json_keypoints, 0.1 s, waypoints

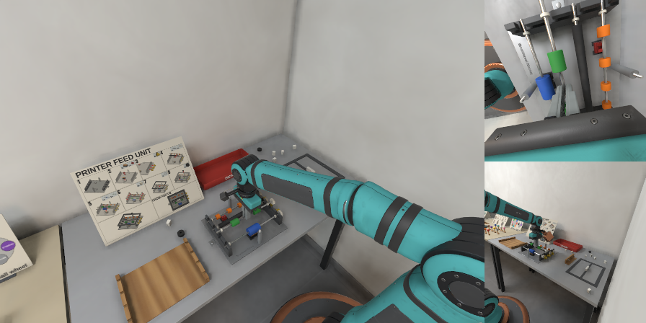R 507 -84 83, 0 1 -100, 96 -28 0, 5. Camera 143 375 793, 51 -61 -61, -78 -63 -1
{"arm": {"points": [506.5, -84.9, 203.1, 494.9, -80.1, 83.1, 518.9, -87.0, 83.1]}}

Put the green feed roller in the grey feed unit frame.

{"arm": {"points": [505.4, -88.8, 191.4, 495.4, -85.8, 71.4, 514.7, -91.4, 71.4]}}
